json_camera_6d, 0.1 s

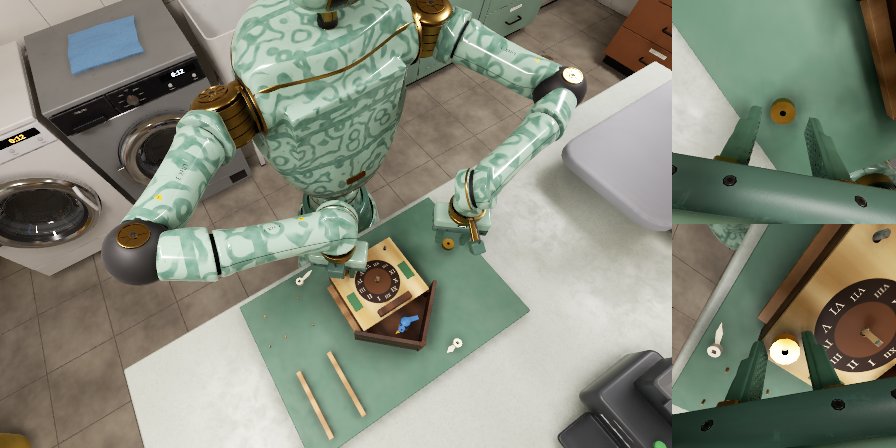R 13 104 760, 7 47 88, 99 10 -13, 36. L 271 34 809, 7 48 88, -99 -10 13, 45. Base. Camera 808, -7 -47 -88
{"right": {"position": [0.013, 0.104, 0.760], "rotation": [0.147, -0.877, 0.457, 0.987, 0.097, -0.130], "gripper": 0.036}, "left": {"position": [0.271, 0.034, 0.809], "rotation": [-0.150, 0.874, -0.462, -0.986, -0.102, 0.129], "gripper": 0.045}, "base": [0.000, 0.000, 0.000]}

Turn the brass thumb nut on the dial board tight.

{"right": {"position": [0.013, 0.105, 0.760], "rotation": [-0.358, -0.812, 0.461, 0.931, -0.347, 0.112], "gripper": 0.036}, "left": {"position": [0.271, 0.035, 0.809], "rotation": [-0.151, 0.874, -0.462, -0.986, -0.102, 0.129], "gripper": 0.045}, "base": [0.000, 0.000, 0.000]}
